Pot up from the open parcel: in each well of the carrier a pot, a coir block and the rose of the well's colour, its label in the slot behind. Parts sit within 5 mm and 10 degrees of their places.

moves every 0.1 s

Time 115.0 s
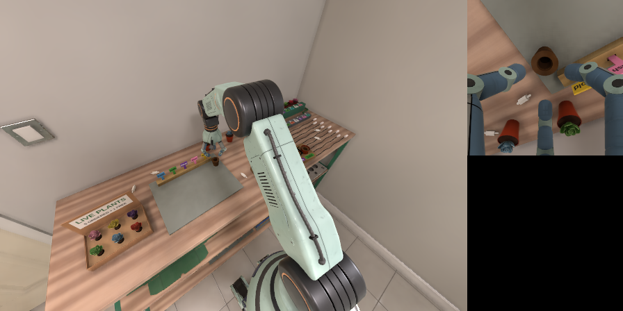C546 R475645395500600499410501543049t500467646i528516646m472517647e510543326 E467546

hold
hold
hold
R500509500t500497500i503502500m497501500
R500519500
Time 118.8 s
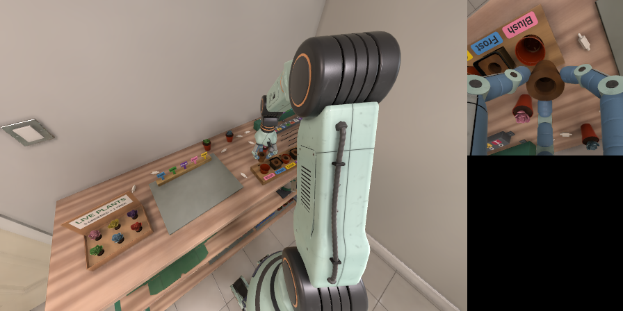C546 R537635380499600499410500544037t500473647i523514646m478513646e536521310 E467546

R523509495
R510512498
R502509500
R500503500
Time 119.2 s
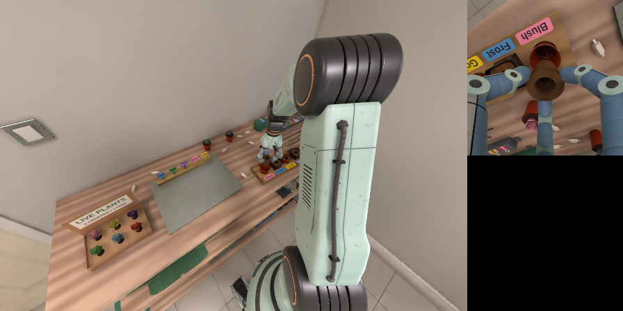C546 R541639379500600499410500544037t500473647i523514646m478513646e539522311 E467546

hold
hold
R500509500
R500519501499500500500
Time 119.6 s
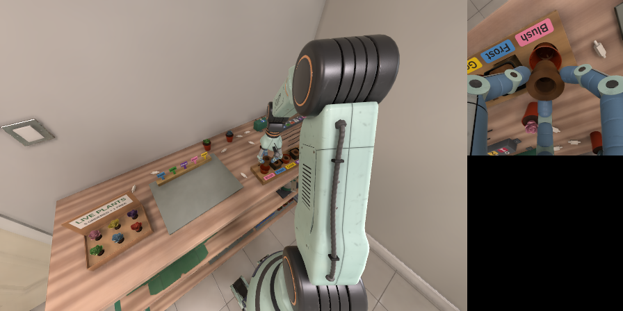C546 R541641379500600499410501544037t500473647i523514646m478513646e538522312 E467546

R500525501
R500526501
R500523500
R500516500
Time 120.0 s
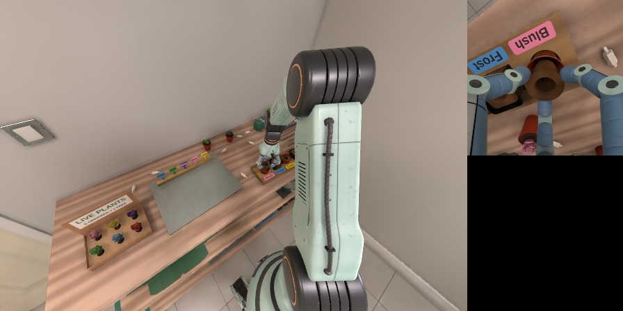C546 R541652379500600498410501544037t500473647i523514646m478513646e538527318 E467546

R500508500
hold
hold
R500500500t500504499i495497499m504497499
Rt500501500i498499500m501499500
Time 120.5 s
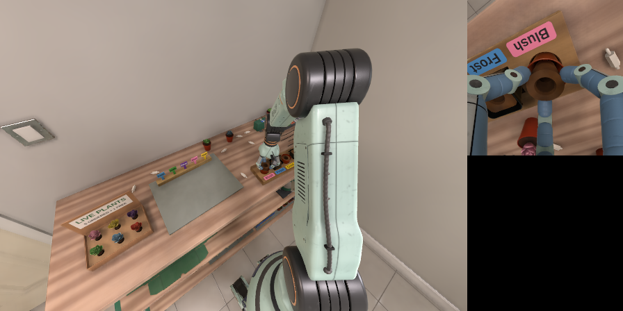C546 R541653379500600498410501544037t500473647i523514647m477513646e538528319 E467546

Rt500499500i501501500m499501500
Rt500497500i503502500m498502500
Rt500495500i504503500m496503500
Rt500495500i505502500m495503500
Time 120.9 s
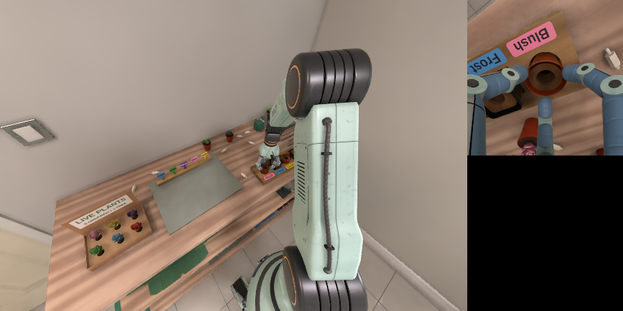C546 R541653379500600498410501544045t500469647i527516647m474515647e538528319 E467546

Ri503501500
hold
R499499499
R496491498
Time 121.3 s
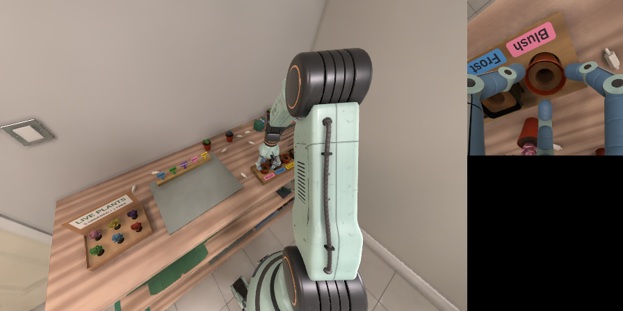C546 R541653379500600498410501544050t500467647i529516647m471517647e538528319 E467546

R492482495
R481478489
R470481482499499500500
R460486477
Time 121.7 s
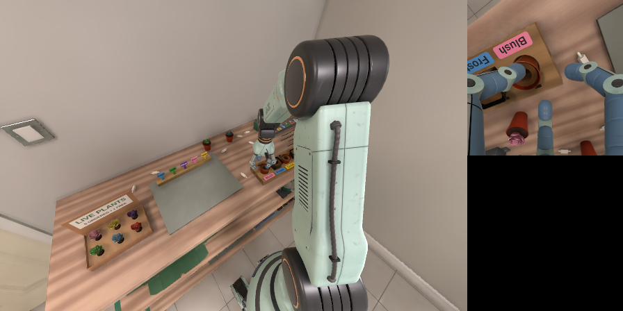C546 R531644373500600498410501543050t500467647i529516647m471517647e535522311 E467546

R455490475
R453493473500500500500
R453496472
R452498473
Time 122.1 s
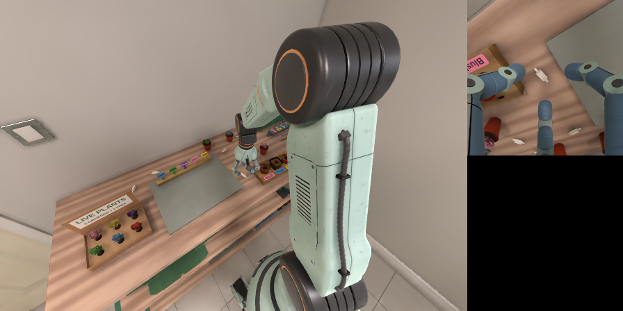C546 R511641361501600498410502543050t500467647i529516647m471517647e529518302 E467546

R452500473
R453500473500499501500
R453500473
R452500473
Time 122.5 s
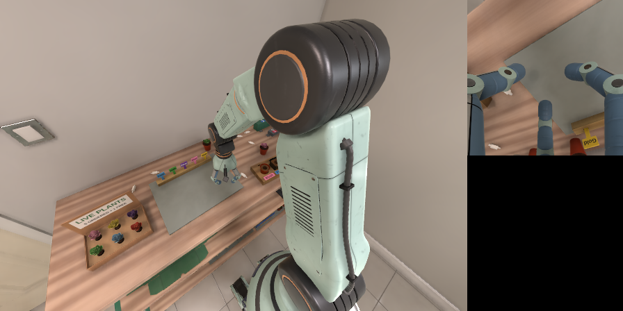C546 R490641349501600499409502542050t500467647i529516647m471517647e523517297 E467546

R451500473
R452500473499499501500
R453501473
R453501473
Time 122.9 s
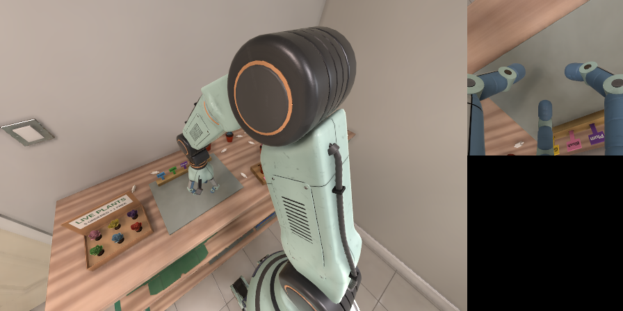C546 R469641337502600498409502541050t500467647i529516647m471517647e516518294 E467546

R453500473
R452500473500499501500
R452500473
R453500473
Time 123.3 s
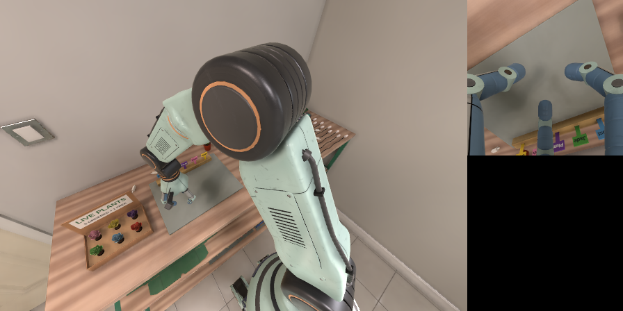C546 R448641325501600499409502540050t500467647i529516647m471517647e507521292 E467546

R453500474
R452500473
R453500473500499501500
R452500473
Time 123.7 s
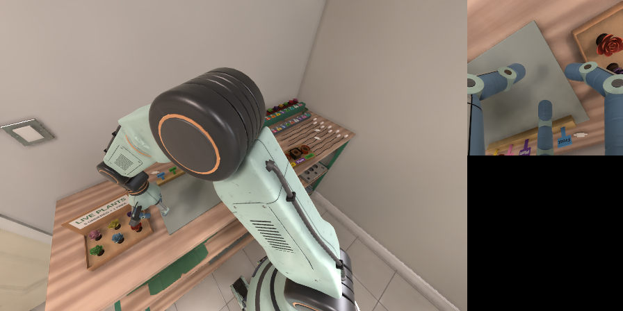C546 R427641313501600499408502540050t500467647i529516647m471517647e495527289 E467546

R452500473
R453500473
R453500473
R453500473500499501500
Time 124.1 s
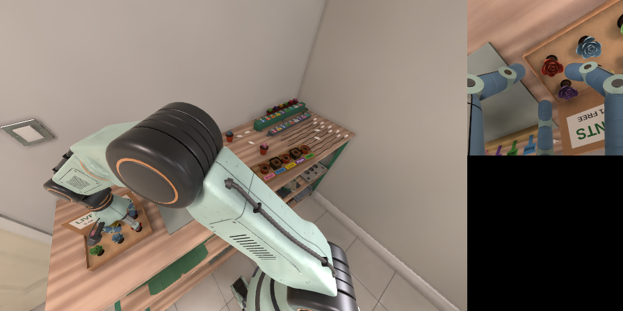C546 R407641301501600499408501539050t500467647i529516647m471517647e483535285 E467546

R453501473
R453502473
R455502474
R460504477
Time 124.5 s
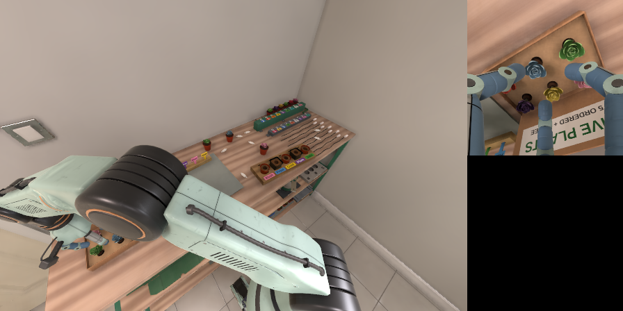C546 R387642289501600500408501539050t500467647i529516647m471517647e469548280 E467546

R467506481
R480511489
R491513495
R497509499
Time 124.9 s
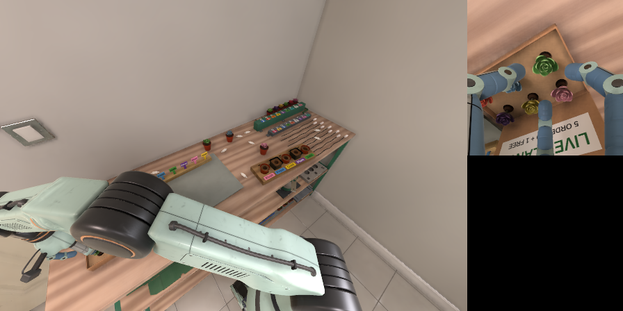C546 R379646285501600500408501539050t500467647i529516647m471517647e462559276 E467546

hold
hold
hold
R500509501t500502499i497499499m502499499
R500518501t500506498i493496498m507496498
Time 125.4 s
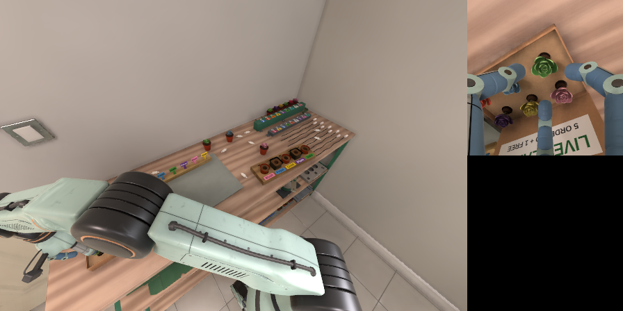C546 R379648285501600500408501539049t500467647i528516647m472517646e462560277 E467546

R500525501t500502500i498499500m501499500
R500527500t500504499i495497499m504497499
R500523500t500499501i500500501m499500501
R500517500t500503500i495497499m505497499
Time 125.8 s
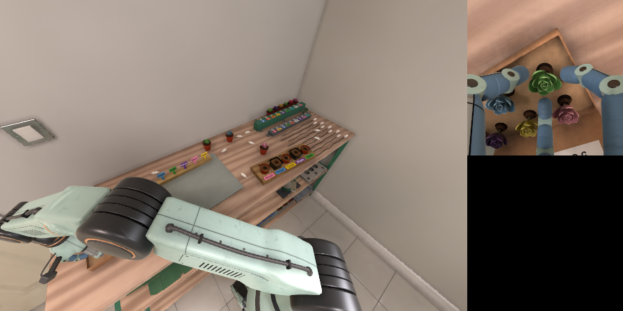C546 R379658285501600500408501539040t500471646i524514646m475514646e460564277 E467546

R500509500t500500501i499500500m500500501
Rt500504499i495497498m505497499
Rt500499501i503501501m498501501
hold
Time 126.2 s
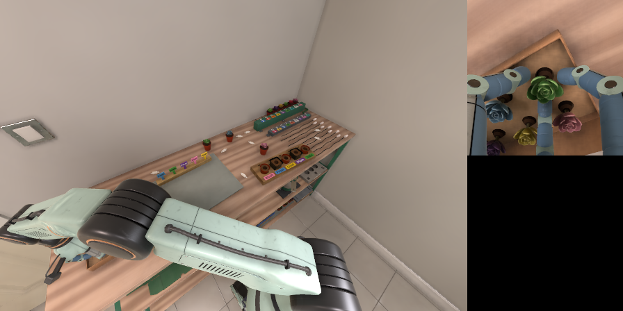C546 R379661285501600500408501539035t500473646i521512645m478513646e459565277 E467546

Rt500504501i498499502m503498501
R500501500t500512500i491495501m510495501
R500503500t500513500i489494500m510494500
R500503500t500512499i489494499m511494499
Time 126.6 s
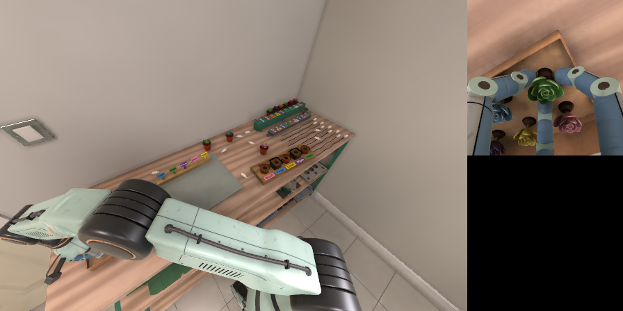C546 R379662285501600500408501539021t500482647i516509647m484509647e459565277 E467546

R500503500t500504498i494497497m506497497
R500503500t500504500i496498500m504498500
Rt500502499i497498498m503498498
R500501500t500504499i496497498m504498498
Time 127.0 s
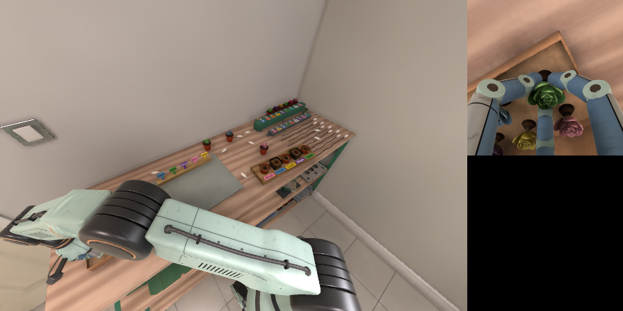C546 R379663285501600500408501539008t500488646i510506646m490506646e459566277 E467546

Rt500501500i499499500m501499500
Rt500503499i496498499m504498499
hold
Ri495498498m505497498
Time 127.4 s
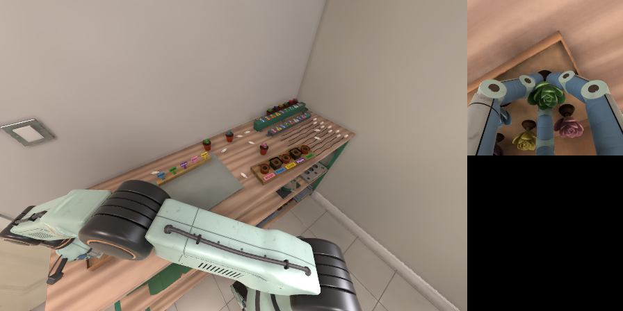C546 R379663285501600500408501539006t500489646i509505646m490506646e459566277 E467546

R500498500
R500489500
R501478500m505497497
R504467502500499500500
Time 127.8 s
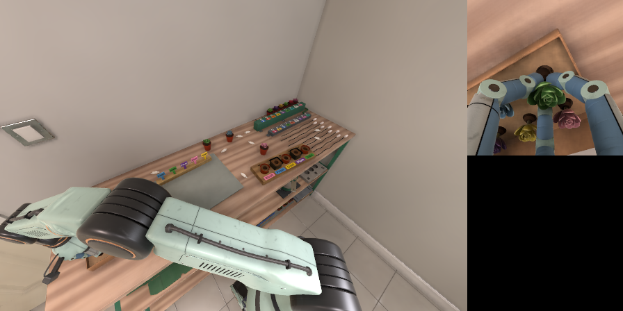C546 R379660285501600500408501539006t500489646i509505646m490506646e460563277 E467546

R510461506
R522462513500499500500
R533466519
R540474523500499500500
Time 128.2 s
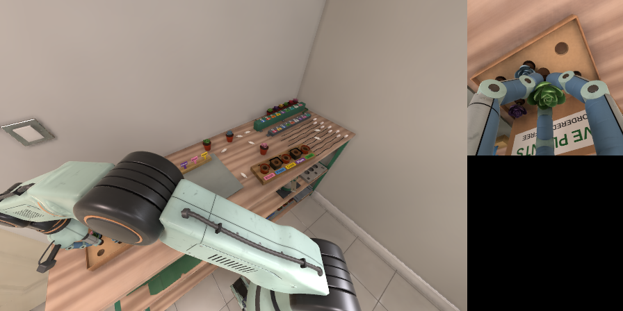C546 R388642290500600500407500537006t500489646i509505646m490505646e469548280 E467546

R544483525500498500500
R546489526
R547493526500499499500
R547497527500498499500
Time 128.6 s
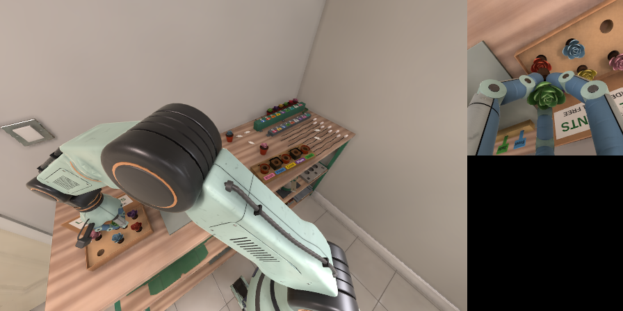C546 R408636302499600500406500535005t500489646i509505646m490505646e484533284 E467546

R547499528
R547499527500499500500
R548500527500498500500
R548500527
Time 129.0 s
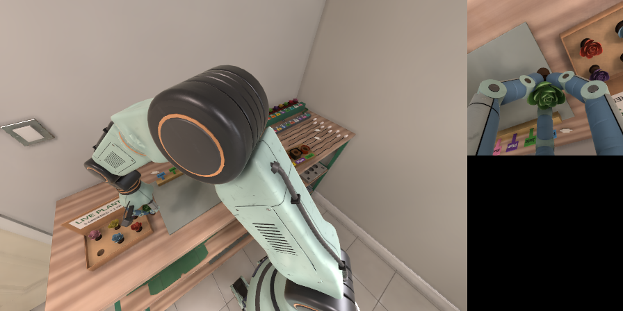C546 R429636314499600499406499533005t500489646i509505646m490505646e498525288 E467546

R548500528501498500500
R548500527501498500500
R547500527500498500500
R547500527
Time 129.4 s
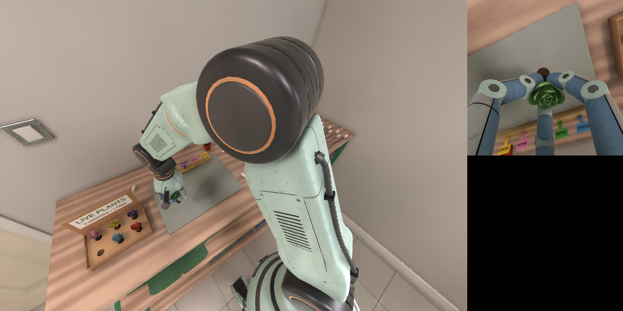C546 R449636326497600499405498530005t500489646i509505646m490505646e510519290 E467546

R547500527501498499500
R547500527501498499500
R547500527500498500500
R548500528500498500500
